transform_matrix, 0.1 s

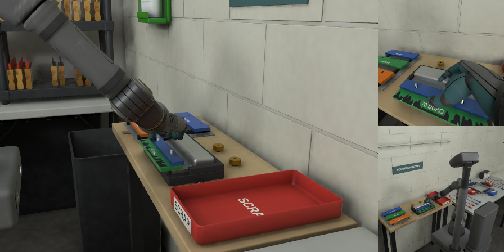R 496 -15 70, -1 72 -70, 100 -2 -3, 25, tips 13 13 105, 13 63 105, 5 37 62. Base. Camera 245 -834 342, 34 90 -27, 94 -35 0
matrix: 0.033 0.999 -0.010 0.496 0.695 -0.016 0.719 -0.015 0.718 -0.030 -0.695 0.070; gripper: 0.025; thumb: 0.013 0.013 0.105; index: 0.013 0.063 0.105; middle: 0.005 0.037 0.062
base: 0.000 0.000 0.000

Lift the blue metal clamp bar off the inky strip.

matrix: 0.033 0.999 -0.009 0.496 0.696 -0.017 0.718 -0.014 0.718 -0.030 -0.696 0.054; gripper: 0.021; thumb: 0.013 0.018 0.104; index: 0.013 0.060 0.105
